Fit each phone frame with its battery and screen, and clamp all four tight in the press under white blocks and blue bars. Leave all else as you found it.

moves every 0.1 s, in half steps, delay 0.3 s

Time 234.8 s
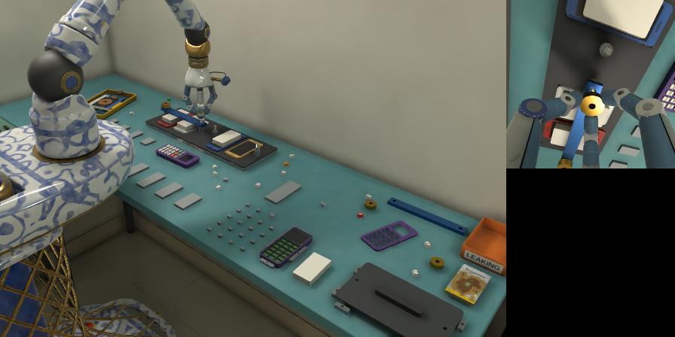C531 R458663599500600500421500438025t500481647i519512647m483511646e431542548

R502506499i489492495m508496496
R504512498501502502500t501509497i487491494m510495495
R504512500t501509496
R502508499t501509496m510495495
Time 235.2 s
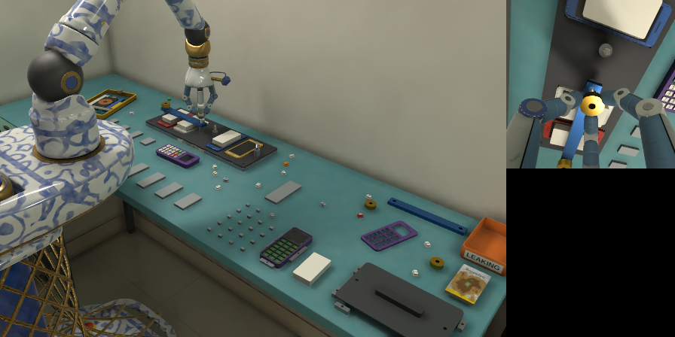C531 R458663599500600499421500438025t500481647i519512647m483511646e431543548

R500506500i488492494
R500506500t501509496
R500506500t501509496
R499504498500504500500
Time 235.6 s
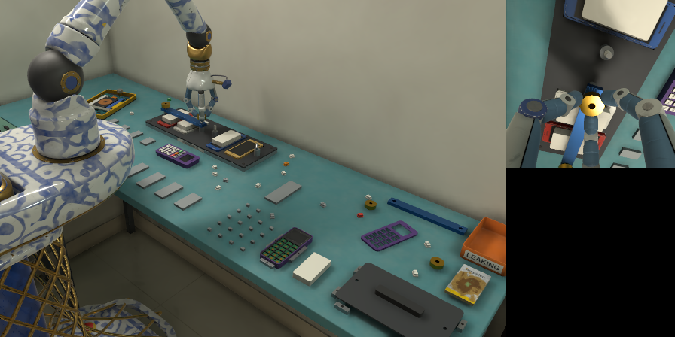C531 R459665599500600500421499439025t500481647i519512647m483510646e433544549

R501502497500528500500
R500500496500558500500
R500500496500586500500
R499500498500606500500t501509496i487492493e464500522
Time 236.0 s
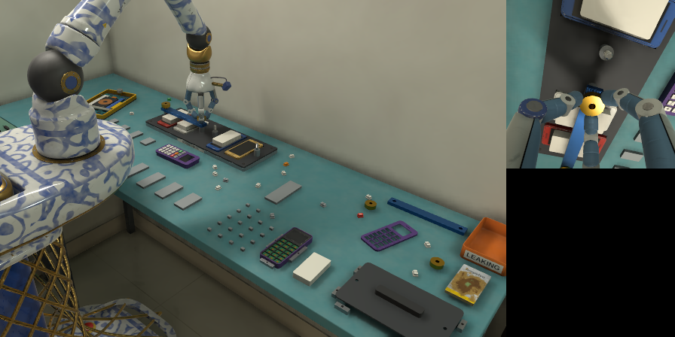C531 R459666599500600500419499442025t500481647i519512647m483511646e433545549

R499500498500616500500
R499500498500618500500
R499500498498616501500t501510496i488494494m509493495
R499498498498614501500
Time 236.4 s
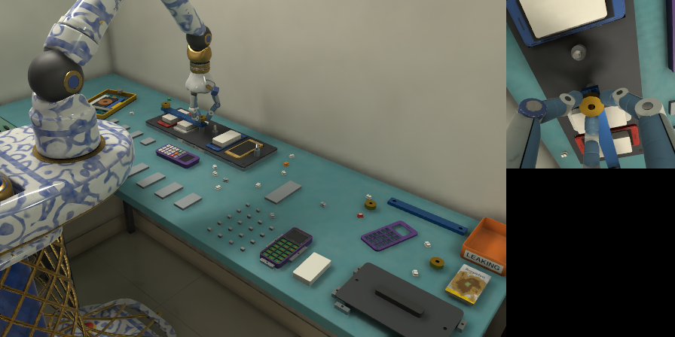C531 R459666599500600500401500515025t500480647i519510646m484511646e426544553

R497498499500616500500e462508523
R497500499500616500500
R498500501500618500500
R500500500500616500500t501510496i488495495m510492495
